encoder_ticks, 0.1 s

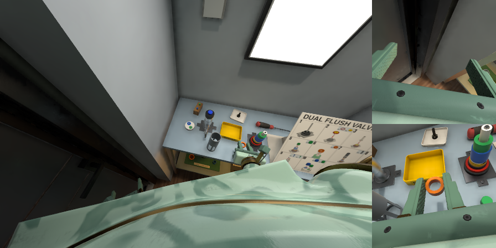R joints -37 41 -26 129 -30 -77 -66, 264 -332 122, 78 -38 -50, -44 -90 0, 28. L joints -43 19 -23 113 -52 -48 -83, 211 241 24, 76 20 -61, 25 -97 0, 110. Torso joints 497. Base. Camera 92 -15 671, 53 -11 -84, -21 -98 0
1629,2510,1757,3517,1707,1168,1295,28,1559,2261,1782,3334,1460,1502,1104,110,497,0,0,2048

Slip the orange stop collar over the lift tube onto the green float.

1639,2517,1862,3541,1835,1124,1271,22,1559,2261,1782,3334,1461,1502,1103,110,497,0,0,2048
